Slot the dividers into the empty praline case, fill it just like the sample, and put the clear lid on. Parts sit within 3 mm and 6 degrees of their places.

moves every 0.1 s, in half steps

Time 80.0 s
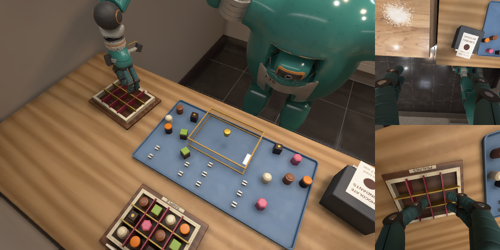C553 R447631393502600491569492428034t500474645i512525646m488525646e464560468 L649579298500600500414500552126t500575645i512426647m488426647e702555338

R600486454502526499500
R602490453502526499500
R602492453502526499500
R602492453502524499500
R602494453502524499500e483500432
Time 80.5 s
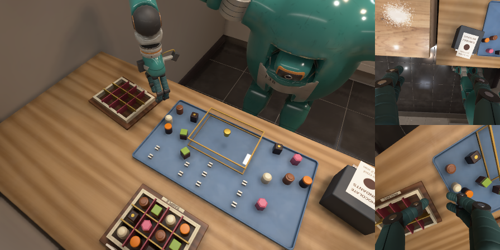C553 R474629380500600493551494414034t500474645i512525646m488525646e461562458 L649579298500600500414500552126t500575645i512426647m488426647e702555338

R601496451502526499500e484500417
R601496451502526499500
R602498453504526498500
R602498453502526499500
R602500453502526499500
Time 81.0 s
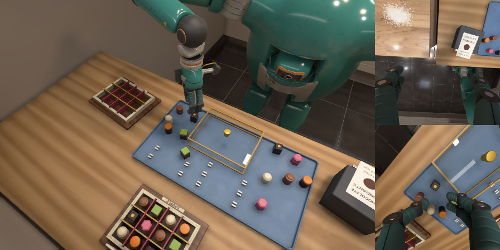C553 R499628369498600495532496405034t500474645i512525646m488525646e458563433 L649579298500600500414500552126t500575645i512426647m488426647e702555338

R602502453502526499500e520500382
R602502453502526499500e530498381
R602502453502526499500e542500381
R602504453501526497500e550500388
R602508453501524497500
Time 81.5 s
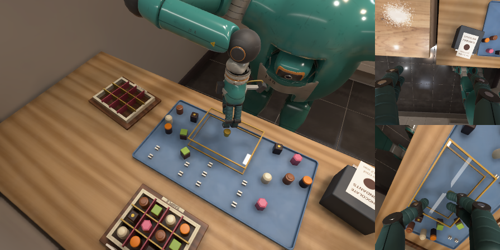C553 R526629356498600498509498400034t500474645i512525646m488525646e468563401 L649579298500600500414500552126t500575645i512426647m488426647e702555338

R602508453501524497500
R601512456502526499500
R600514454502526499500
R599518455501524497500e579508424
R590524460501522497500e577508437
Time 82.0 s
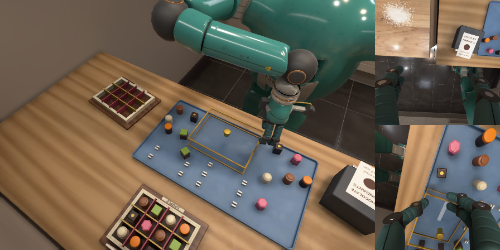C553 R556633343499600500484500401034t500474645i512525646m488525646e488565376 L649579298500600500414500552126t500575645i512426647m488426647e702555338

R575526466499518498500
R549526477499512498500
R526526488
R509516495500502500500
hold
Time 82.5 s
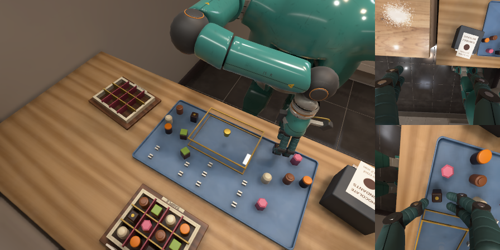C553 R565639339499600501476501403034t500474645i512525646m488525646e499568368 L649579298500600500414500552126t500575645i512426647m488426647e702555338

hold
hold
R500502500499502498500t500501500m500499500
R500504500t500507498i500495499m500495499
R500510500500504500500t500502500i500499500m500499500
R501516502500504500500t500507498i500494499m500494499
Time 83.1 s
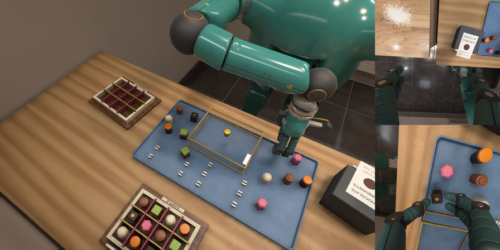C553 R565640339500600500474500403028t500478645i512523646m488522646e499569368 L649579298500600500414500552126t500575645i512426647m488426647e702555338

R503516501t500499501i500499501m500500501
R500512500t500503500i500498500m500497500
R500506500t500497502i500501501m500501501
R500502500t500498501m500501500
hold
hold
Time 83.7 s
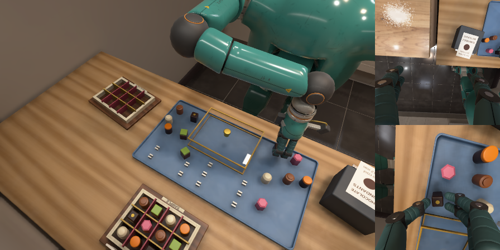C553 R565642339500600500473500404028t500477646i512522647m488522647e499571368 L649579298500600500414500552126t500575645i512426647m488426647e702555338

Rt500505500i500495500m500495500
Rm500495500
Rt500505500i500495500m500495500
Rt500501500i500495500m500498500
Rt500504499i500498499m500498499
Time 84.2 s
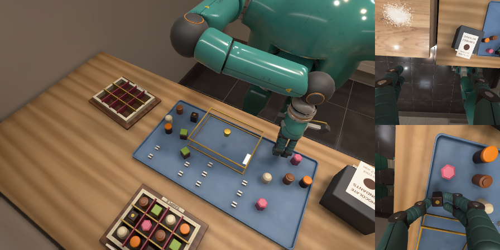C553 R565642339500600500473500404021t500481646i512518647m488518647e499571368 L649579298500600500414500552126t500575645i512426647m488426647e702555338

Rt500507497i500496498m500495498
Rt500510496i500494497m500493497
Rm500494498
R500494500i500493498m500494498
R500482500
